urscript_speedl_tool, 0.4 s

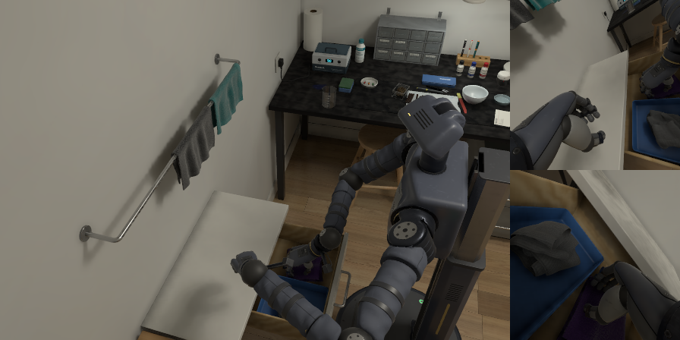R 79 1419 979, 0 100 8, -100 0 1, 36, tips 15 21 124, 21 72 125, 4 73 125, -12 73 122, -27 75 109. L -80 1201 824, -3 100 9, 28 9 -95, 26, tips 15 -27 124, 21 -67 125, 4 -67 125, -13 -68 122, -28 -70 110. Base. Camera 1458, -4 68 74, 100 6 0

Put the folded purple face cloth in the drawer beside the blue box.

speedl(in_tool([0.002, 0.001, 0.010, 0.00, 0.00, 0.00]), a=5) # right
rq_move(158) # right
set_thumb([0.000, 0.000, 0.000]) # right
set_index([0.000, 0.000, 0.000]) # right
set_middle([0.000, 0.000, 0.000]) # right
set_ring([0.000, 0.000, 0.000]) # right
set_little([0.000, 0.000, 0.000]) # right
speedl(in_tool([0.000, 0.000, 0.000, 0.00, 0.00, 0.00]), a=5) # left
rq_move(187) # left
set_thumb([0.000, 0.000, 0.000]) # left
set_index([0.000, 0.000, 0.000]) # left
set_middle([0.000, 0.000, 0.000]) # left
set_ring([0.000, 0.000, 0.000]) # left
set_little([0.000, 0.000, 0.000]) # left
set_base([0.000, 0.000, 0.000])
